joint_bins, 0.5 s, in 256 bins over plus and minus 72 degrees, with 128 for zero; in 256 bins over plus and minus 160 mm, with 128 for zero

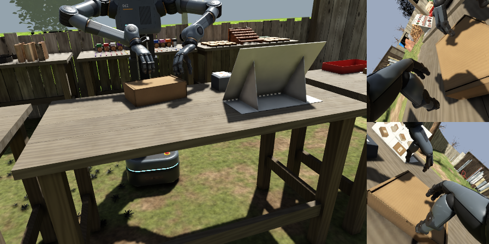R joints 70 47 -94 115 22 -55 86, 529 36 988, 9 5 -100, 90 42 10, 76, tips 17 0 124, 28 93 125, 6 93 125, -17 93 121. L joints 51 71 -71 104 60 -24 1, 638 216 987, 29 7 -95, -60 79 -13, 71, tips 17 -3 124, 28 -90 125, 6 -90 125, -16 -90 121. Torso joints 765. Base. Camera 1875 63 1249, -91 10 -39, 13 99 -4

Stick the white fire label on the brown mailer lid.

150 127 127 93 220 160 38 165 128 132 128 127 121 128 128 122 128 128 123 128 78 154 139 136 136 205 116 88 128 116 128 127 141 127 128 142 127 129 142 128 129 128 128 128
